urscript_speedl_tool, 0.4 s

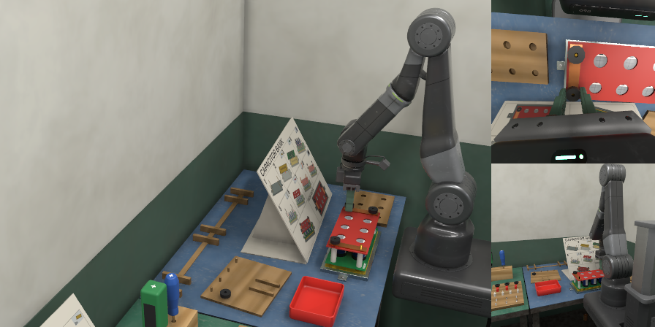R 320 889 1582, 0 100 0, -18 0 -98, 26. Base. Camera 1766, 1 43 90, 100 -2 0

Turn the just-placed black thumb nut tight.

speedl(in_tool([0.000, 0.000, 0.000, 0.00, 0.00, 0.07]), a=5)
rq_move(165)
set_base([0.000, 0.000, 0.000])
